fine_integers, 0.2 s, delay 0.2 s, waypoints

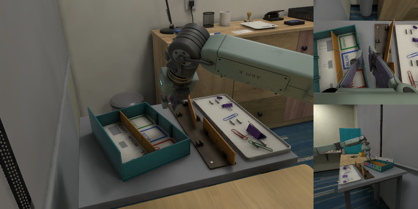R 786 -164 105, -1 -59 -80, -100 2 -1, 16. Base. Camera 991 464 441, -23 -86 -46, -96 28 -5
78590,-16431,10502,18339,-18782,6099,1600,0,0,0

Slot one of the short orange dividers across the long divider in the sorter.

70268,-20586,11204,16076,-20376,5249,1600,-14,8,2
